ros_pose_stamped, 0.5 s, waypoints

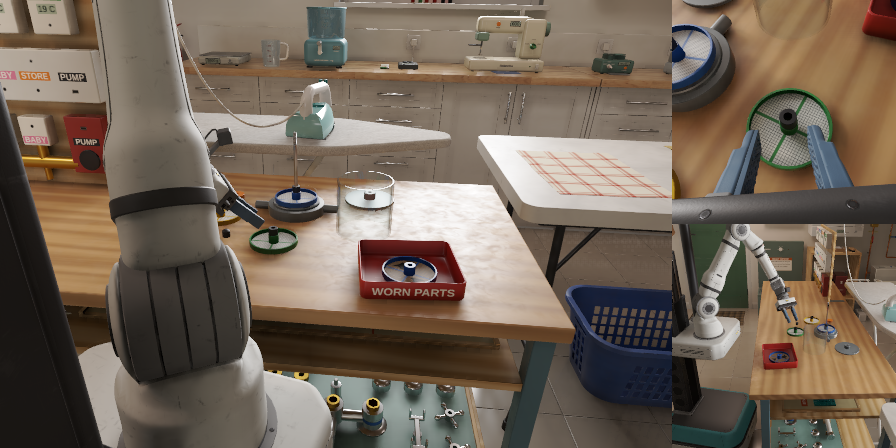R 485 153 64, 49 -52 -70, -73 -68 -1, 38. Base. Camera -239 -246 431, 86 28 -43, 31 -95 2
pose: {position: {x: 0.4850, y: 0.1528, z: 0.0638}, orientation: {x: 0.844, y: -0.372, z: 0.356, w: 0.150}}
gripper: {position: 0.0384}
base: {forward: 0.0000, left: 0.0000, turn_left: 0.000}

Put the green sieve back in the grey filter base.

pose: {position: {x: 0.5063, y: 0.1233, z: 0.0226}, orientation: {x: 0.844, y: -0.374, z: 0.353, w: 0.152}}
